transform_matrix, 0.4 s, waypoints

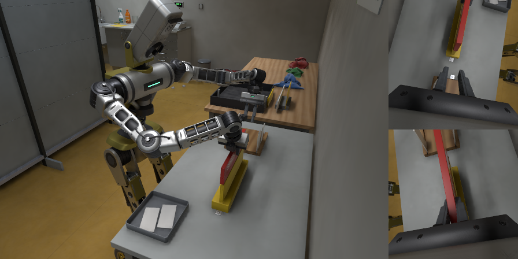R 508 44 176, -11 47 -87, 97 23 0, 14. L 454 273 218, 10 -44 -89, -97 -23 0, 24. Base. Camera 922 -807 777, -52 71 -47, 81 59 1
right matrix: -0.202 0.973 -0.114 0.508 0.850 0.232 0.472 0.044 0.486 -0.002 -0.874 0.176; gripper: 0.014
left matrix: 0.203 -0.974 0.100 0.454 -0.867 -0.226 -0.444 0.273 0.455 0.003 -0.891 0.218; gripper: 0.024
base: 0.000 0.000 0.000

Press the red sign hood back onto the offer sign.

right matrix: -0.203 0.973 -0.113 0.508 0.850 0.232 0.473 0.044 0.486 0.000 -0.874 0.156; gripper: 0.000
